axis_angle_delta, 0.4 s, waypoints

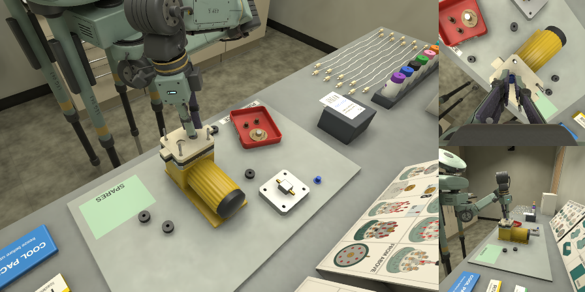R 584 -157 172, 15 9 -99, 52 -86 0, 10. Base. Camera 879 -473 574, -38 56 -74, 81 58 2

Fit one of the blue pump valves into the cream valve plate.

position: 0.0 0.0 -1.0; gripper: 0.7
base: 0.0 0.0 0.0
